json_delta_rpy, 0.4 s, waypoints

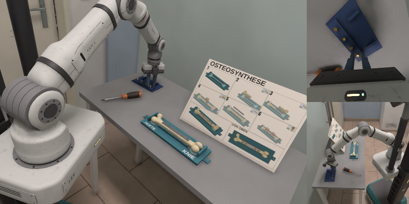R 221 625 34, 0 0 -100, 83 56 0, 21. Base. Camera 433 -363 596, -15 82 -56, 96 26 12

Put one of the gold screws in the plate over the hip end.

{"arm": {"position": {"x": -0.1, "y": -0.8, "z": 0.2}, "rotation": {"roll": 0.1, "pitch": 0.0, "yaw": 0.0}, "grip": 0.00}, "base": {"forward": -0.2, "left": 0.0, "turn_left": 0.0}}
